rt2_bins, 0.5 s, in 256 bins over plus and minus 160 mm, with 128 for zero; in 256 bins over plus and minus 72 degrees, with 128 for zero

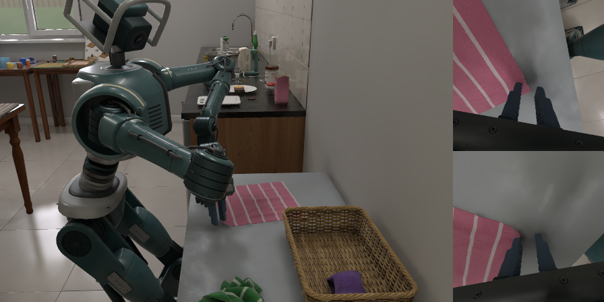R 302 -118 789, 9 5 -99, -73 -67 -10, 22. L 276 126 789, 8 -1 -100, -85 52 -7, 22. Base. Camera 318 -1151 1395, 1 93 -36, 100 -1 -1

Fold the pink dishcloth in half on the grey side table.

0 128 128 164 128 128 128 205 128 128 163 128 128 128 204 128 128 128
